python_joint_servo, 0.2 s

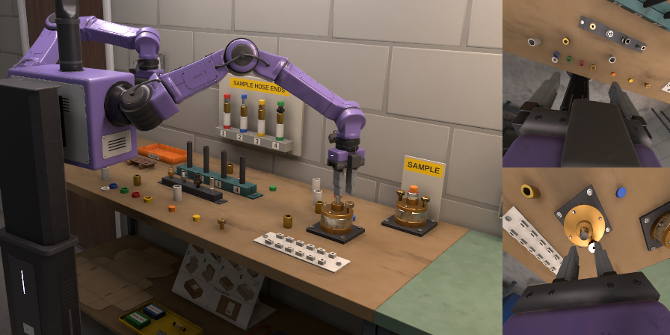R joints 131 36 -44 67 34 -67 76, 396 -697 141, 0 -1 -100, 87 -50 0, 31. L joints 129 21 78 110 95 98 -127, 359 -5 307, 0 0 -100, 0 -100 0, 94. Torso joints 779. Base. Camera -957 -1215 646, 81 50 -30, 53 -85 2
right.servo_j([2.294, 0.634, -0.767, 1.164, 0.598, -1.169, 1.332])
right.gripper.move(0.031)
left.servo_j([2.248, 0.369, 1.369, 1.922, 1.661, 1.719, -2.224])
left.gripper.move(0.094)
torso.move(0.779)
base.move(0.000, 0.000, 0.000)

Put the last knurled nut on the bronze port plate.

right.servo_j([2.526, 0.545, -0.791, 1.512, 0.376, -0.936, 0.735])
right.gripper.move(0.042)
left.servo_j([2.248, 0.367, 1.369, 1.921, 1.661, 1.718, -2.223])
